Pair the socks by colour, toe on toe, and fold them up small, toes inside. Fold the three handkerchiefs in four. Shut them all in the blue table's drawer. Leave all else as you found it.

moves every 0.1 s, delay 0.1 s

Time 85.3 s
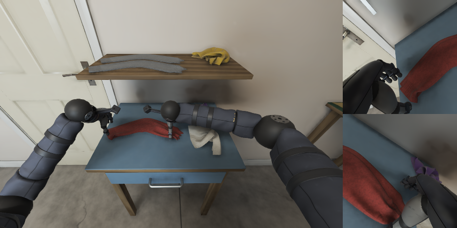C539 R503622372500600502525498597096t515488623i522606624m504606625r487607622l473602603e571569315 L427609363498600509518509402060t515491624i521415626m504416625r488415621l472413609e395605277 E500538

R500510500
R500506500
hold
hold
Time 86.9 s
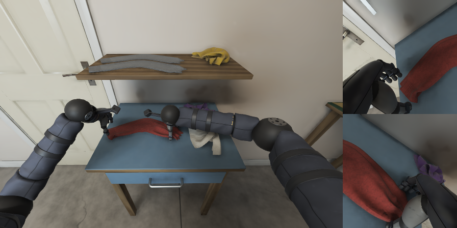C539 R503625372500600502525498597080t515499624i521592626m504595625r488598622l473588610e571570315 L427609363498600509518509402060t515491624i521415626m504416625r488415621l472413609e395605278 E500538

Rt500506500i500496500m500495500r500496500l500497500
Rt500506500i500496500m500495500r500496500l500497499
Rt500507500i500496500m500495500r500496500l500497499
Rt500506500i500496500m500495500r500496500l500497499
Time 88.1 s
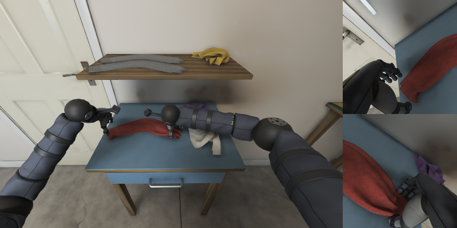C538 R503625372500600502525498597051t515510624i521576626m504577625r488582622l473570609e571570315 L427609363498600509518509402060t515491624i521415626m504416625r488415621l472413609e395605278 E500538

Ri500494500m500495500r500495500l500495500
Rt500506500i500494500m500495500r500495500l500495500
Rt500506500i500494500m500495500r500495500l500495500 L500500500
Rt500506500i500494500m500495500r500494500l500495500
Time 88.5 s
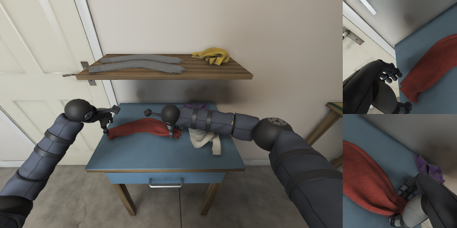C538 R503625372500600502525498597042t515512625i521568626m504570625r488576622l472564609e571570315 L427609363498600509518509402060t515491624i521415626m504416625r488415621l472413609e395605278 E500538

Rt500507500i500494500m500495500r500494500l500495500
Rt500507500i500494500m500495500r500494500l500495500
Rt500507500i500493500m500495500r500494500l500495500
Rt500508500i500493500m500495500r500494500l500495500
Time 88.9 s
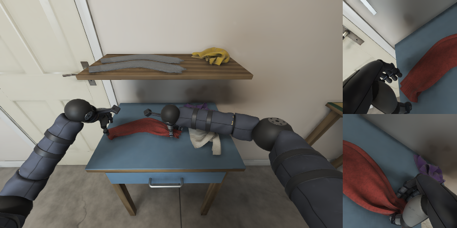C538 R503625372500600502525498597031t515516625i521561626m504564625r488568622l472557609e571570315 L427609363498600509518509402060t515491624i521415626m504416625r488415621l472413609e395605278 E500538

Rt500508500i500493500m500495500r500494500l500495500
Rt500509500i500493500m500495500r500494500l500495500
Rt500510499i500492499m500495500r500494500l501495500
Rt501510499i500492498m500495500r500494500
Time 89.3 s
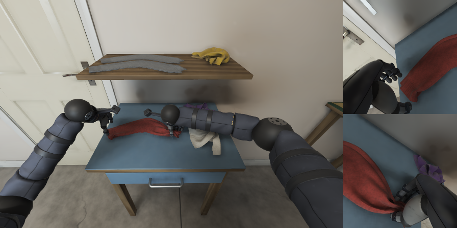C538 R503625372500600502525498597017t514523625i521553626m504558626r488560622l472551609e571570315 L427609363498600509518509402060t515491624i521415626m504416625r488415621l472413609e395605278 E500538

Rt501510499m500495500r500494499
Ri500496499m500495500r500494499l500499500
Rt500507500m500495500r500494500
Rt500508500m500494500
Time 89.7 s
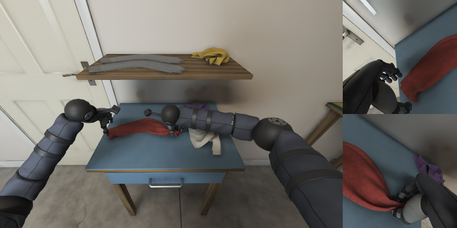C538 R503625372500600502525498597006t515529625i521549625m504552626r488553622l473549609e571570315 L427609363498600509518509402060t515491624i521415626m504416625r488415621l472413609e395605278 E500538

Rt500509499m500494499r500495500
Rt500507499i500499500m500498499r500495500
Rt501512497i500496498m500497498
Rt501516496i499493498m500497498
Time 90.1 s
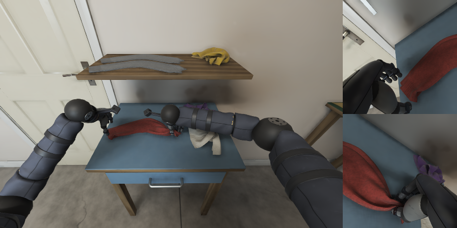C538 R503624372500600502525498597004t515530626i521549625m504550626r488547622l472549609e571570315 L427609363498600509518509402060t515491624i521415626m504416625r488415621l472413609e395605278 E500538

Rt501518495i499492497m500495498
hold
hold
hold
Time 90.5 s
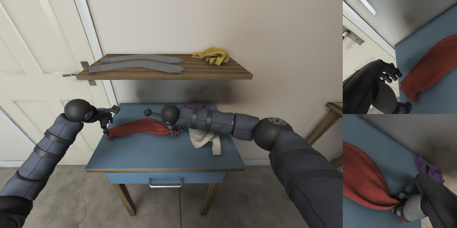C538 R503624372500600502525498597003t515532625i521549625m504550626r488547622l472549609e571570315 L427609363498600509518509402060t515491624i521415626m504416625r488415621l472413609e395605278 E500538

Ri499491497
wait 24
R497496500500499498500 L492499499499501500500t500501500i500499500m500499500r500499500l500499500
R494489501500497497500 L484498497499502500500t500510500i500491500m500490500r500490500l500494499
R491484501501496497500 L481497495499503499500t500518500i500482500m500482500r500484500l500488496
R491483500501497496500 L481497495499503499500t500519499i500484499m500481500r500481500l500487495
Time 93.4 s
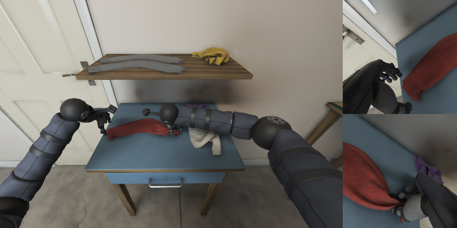C539 R502622372503600502522497597003t515532625i521549625m504550626r488547622l472549609e569567315 L423609362498600507516508402072t515496624i521409626m504410626r488409622l472408608e391604275 E500538

R491484500500497496500 L482497495499502500500i500490498r500488500l500491496
R489485501500497497500e488493502 L482497495499502500500i500496499r500494500l499493496
R488485501501497497500e486496502 L482497496499502500500
R487485501501497496500e487493501 L482497496499502500500
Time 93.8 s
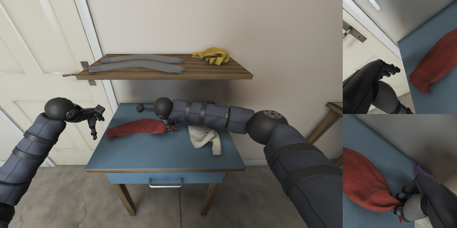C539 R497614373509600503517495598003t515532625i521549625m504550626r488547622l472549609e564564316 L414607360499600506513506401096t515512623i521395625m504394626r487393622l472398604e387602271 E500538

R486486501501497496500 L482497495499502500500
R486487501500497497500 L482497495499503500500
R485488501500496497500 L481496496499502500500
R485488501501496497500 L482497495499502500500
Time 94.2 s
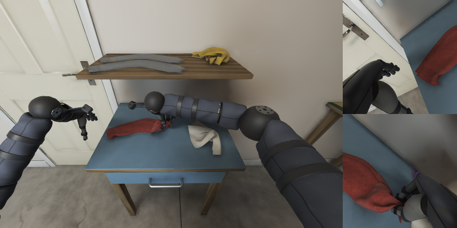C539 R492608373513599504513494599003t515532625i521550625m504550626r488547622l472549609e557560316 L407606358499600505509505401096t515512623i521394624m504394626r487393622l472398604e383599267 E500538

R484489500501497496500 L482497495498502500500
R483490501501497496500 L482497495498502500500
R482491502501497497500 L481497496499502500500
R482493501500497497500 L482498496499503500500
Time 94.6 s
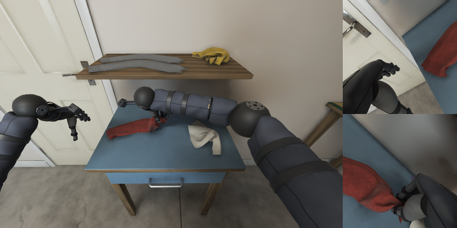C539 R485604374519598506507492599003t516532625i521550625m504550626r488547622l472549609e549556316 L399604356500600502506502400096t515512623i521394624m504394626r487393622l472398604e380596264 E500538

R482493501500497497500 L482497495499503500500
R482494501501497497500 L482497495499502500500
R482495501501496497500 L482497495499502500500
R483497501501497497500 L483497496499502500500
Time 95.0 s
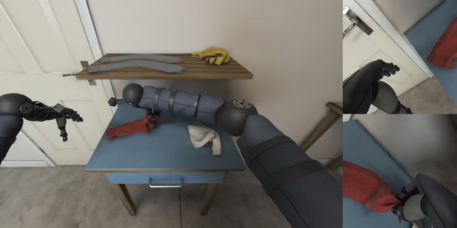C539 R477601374523597508502492600003t516532625i521550625m504550627r488547622l472549609e539555314 L391603354500600501502501400096t515512623i521394624m504394626r487393622l472398604e377594261 E500538

R489498501501498498500 L490498498
L497499499
R501500500500500500500
hold
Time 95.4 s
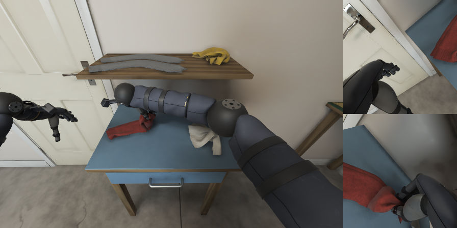C539 R473600375525596509499491600003t516532625i521550626m504550627r488547622l472549609e536554313 L387603353500600500501500400096t515512623i521394624m504394626r487393622l472398604e376593260 E500538

hold
R500500500
hold
hold
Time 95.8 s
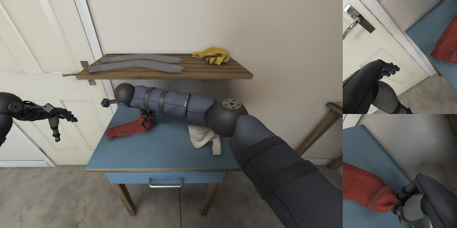C539 R473601375525596509500491600003t516532625i521550626m504550627r488547622l472549609e536554313 L387603353500600500501500400096t515512623i521394624m504394626r487393622l472398604e376593260 E500538

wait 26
R501500500
R502500500 L499500499 B500500502
R503500499 L497500498 B501500505
R504500499500501500500 L495499496500499500500 B502500509
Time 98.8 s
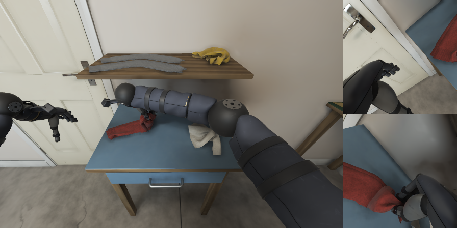C539 R474601374525596509500491600003t516532625i521550626m504550627r488547622l472549609e537554314 L387603353500600500501500400096t515512623i521394624m504394626r487393622l472398604e376593259 E500538

R505500499 L494500495 B502500511
R508500499500502500500 L494500495500499500500 B502500514
R512499498500502500500 L495499495500499500500 B503500516
R515499498500503500500 L496499495500498500500 B504500518
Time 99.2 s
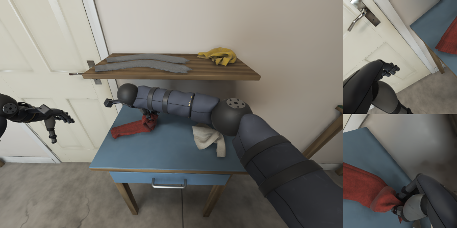C539 R477601374525596508502491600003t516532625i521550626m504550627r488547622l472549609e540554315 L384603350500600500503500400096t515512623i521394624m504394626r487393622l472398604e375592257 E500538

R516500499499503500500 L496500496 B504500519
R519500499499503500500 L496500497 B504500520
R521499498500504500500 L497500497 B504500522
R522499498500504500500e517503503 L498499497500499500500 B504500523
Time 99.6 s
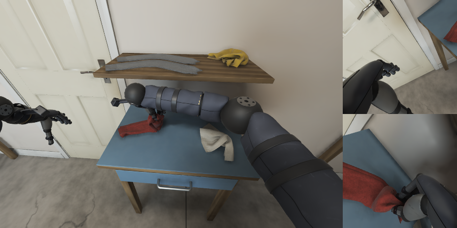C539 R485601373526596507507491599003t516532625i521550626m504550627r488547622l472549609e547553316 L382603349500600500504500400096t515512623i521394624m504394626r487393622l472398604e374592255 E500538

R523500498500504499500 L498499498 B504500523
R524501497500504500500 B504500523
R525500497500505500500 B504500523
R525500497499505500500 B504500522
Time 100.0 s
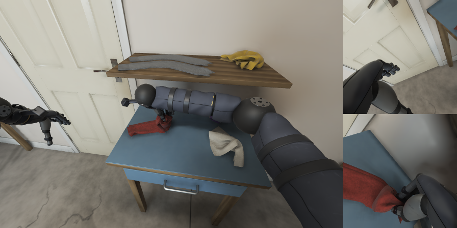C539 R496601372526596505514491599003t516532625i521550626m504550627r488547622l472549609e556554316 L382603348500600500505500400096t515512623i521394624m504394626r487393622l472398604e374592254 E500538

R524500496499504500500 L501500500 B504500520
R523500496500504500500 L502500501 B504500519
R522500496500504500500 L503500502500501500500 B503500518
R521500497500504499500 L503500503 B503500516
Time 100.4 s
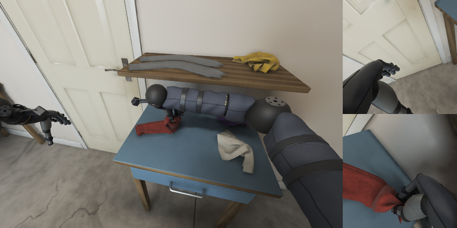C539 R506601371526596503520491598003t516532625i521550626m504550627r488547622l472549609e564554316 L382603349500600500504500400096t515512623i521394624m504394626r487393622l472398604e374592255 E500538

R519499497500504499500 L504500503500501500500 B503500513
R517499497500503500500 L505499504 B502500510
R515500498500503500500 L506500505500501500500 B501500508
R512500498 L506500504 B501500505
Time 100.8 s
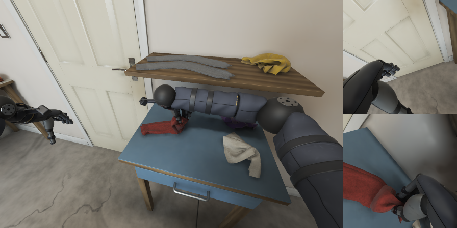C539 R513601369527596502525491596003t516532625i521550626m504550627r488547622l472549609e570554315 L384603351500600500503500400096t515512623i521394624m504394626r487393622l472398604e375593257 E500538

R508500498500501500500 L505499504500501500500
R506500499499501500500 L505500505500502500500
R506500500 L505500504
R504499500500501500500 L504499502
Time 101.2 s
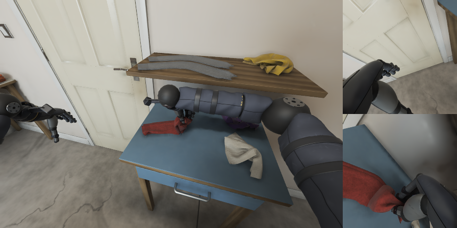C539 R517601369527596501527492596003t516532625i521550626m504550627r488547622l472549609e573554315 L387603353500600500501500400096t515512623i521394624m504394626r487393622l472398604e376593259 E500538

R502499499 L502500501
hold
R500500500 L500500500
hold
hold
